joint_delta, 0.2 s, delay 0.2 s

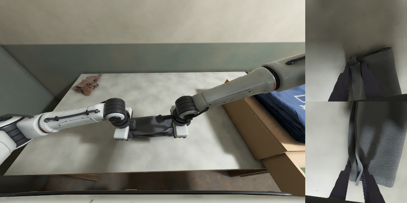R joints 102 25 -127 118 -105 57 5, 387 -107 818, 14 1 -99, 99 2 14, 27. L joints 57 36 -78 121 55 -94 166, 377 117 819, 15 0 -99, 99 -5 15, 24. Torso joints 367. Base. Head 0 49. Camera 147 0 1333, 66 0 -75, 0 -100 0

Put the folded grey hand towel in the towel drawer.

R497496501485513501483488 L501498501486506503489490 B500500500
